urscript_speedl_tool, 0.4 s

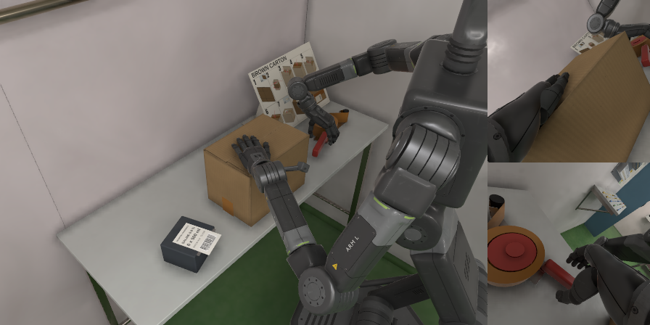R 279 891 1221, 0 100 0, 94 0 -35, 62, tips 15 8 125, 21 85 126, 4 85 125, -13 86 122, -28 89 109. L 23 792 922, -11 90 43, 23 44 -87, 30, tips 55 -104 74, 27 -143 97, 4 -154 102, -18 -145 98, -40 -122 85. Base. Camera 1705, -1 64 77, 100 2 0

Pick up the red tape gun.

speedl(in_tool([-0.001, 0.000, 0.079, 0.00, 0.00, 0.00]), a=5) # right
rq_move(110) # right
set_thumb([0.001, 0.012, 0.001]) # right
set_index([0.001, -0.008, 0.000]) # right
set_middle([0.000, -0.006, 0.000]) # right
set_ring([0.000, -0.011, 0.000]) # right
set_little([0.000, -0.009, 0.000]) # right
speedl(in_tool([0.000, 0.000, 0.000, 0.00, 0.00, 0.00]), a=5) # left
rq_move(215) # left
set_thumb([-0.006, -0.002, 0.002]) # left
set_index([0.000, 0.000, 0.000]) # left
set_middle([0.000, 0.000, 0.000]) # left
set_ring([0.000, 0.000, 0.000]) # left
set_little([0.000, 0.000, 0.000]) # left
set_base([0.000, 0.000, 0.000])
